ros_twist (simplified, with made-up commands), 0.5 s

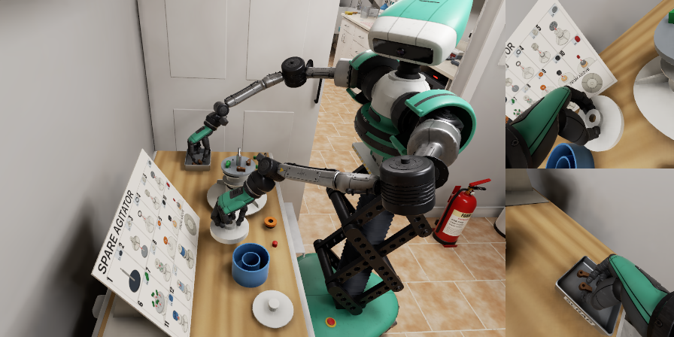R 652 -208 30, -6 21 -98, 96 27 0, 8, tips 15 30 125, 15 64 126, 6 43 74, -10 40 66, -22 39 60. L 540 215 87, 1 1 -100, -100 0 -1, 30, tips 15 -23 125, 24 -68 125, 7 -68 125, -10 -43 56, -22 -42 51. Base. Camera 570 923 751, -10 -83 -56, -99 8 6

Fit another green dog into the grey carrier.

right_twist: {linear: {x: -0.011, y: 0.001, z: 0.087}, angular: {x: 0.00, y: 0.00, z: 0.02}}
right_gripper: {position: 0.008}
right_thumb: {thumb_x: 0.000, thumb_y: 0.000, thumb_z: 0.000}
right_index: {index_x: 0.000, index_y: 0.000, index_z: 0.000}
right_middle: {middle_x: 0.000, middle_y: 0.000, middle_z: 0.000}
right_ring: {ring_x: 0.000, ring_y: 0.000, ring_z: 0.000}
right_little: {little_x: 0.000, little_y: 0.000, little_z: 0.000}
left_twist: {linear: {x: 0.000, y: 0.000, z: 0.000}, angular: {x: 0.00, y: 0.00, z: 0.00}}
left_gripper: {position: 0.016}
left_thumb: {thumb_x: 0.000, thumb_y: 0.000, thumb_z: 0.000}
left_index: {index_x: 0.000, index_y: 0.000, index_z: 0.000}
left_middle: {middle_x: 0.000, middle_y: 0.000, middle_z: 0.000}
left_ring: {ring_x: 0.000, ring_y: 0.000, ring_z: 0.000}
left_little: {little_x: 0.000, little_y: 0.000, little_z: 0.000}
cmd_vel: {linear: {x: 0.000, y: 0.000}, angular: {z: 0.000}}
